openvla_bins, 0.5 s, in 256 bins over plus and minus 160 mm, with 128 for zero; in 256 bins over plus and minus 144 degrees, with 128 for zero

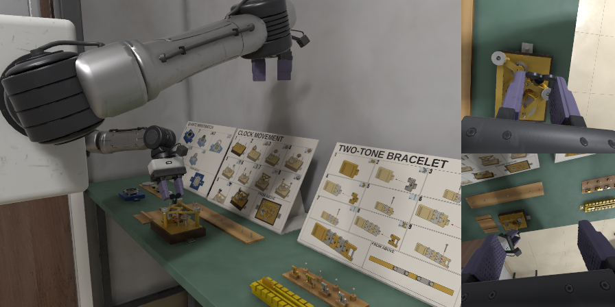R 108 -207 1000, 2 98 18, 54 14 -83, 94. L -165 116 1068, 26 92 -28, -87 10 -49, 33. Base. Camera 424, -2 -98 -17

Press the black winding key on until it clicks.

128 128 128 128 128 128 255 106 122 167 115 106 112 1 128 128 128
